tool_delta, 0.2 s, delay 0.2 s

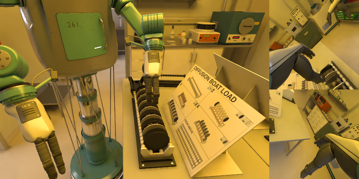R -197 305 226, 0 100 0, 64 0 -77, 96, tips 15 -12 123, 21 106 124, 4 106 125. L 50 248 408, 0 100 3, -4 -3 100, 79, tips 15 0 124, 21 -95 125, 4 -94 125. Base. Camera 517, 0 50 87, 100 -1 0

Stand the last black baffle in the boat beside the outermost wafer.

R500500500500500500500 L514516480504500500517t500513499i500489499m500488500 B500500500
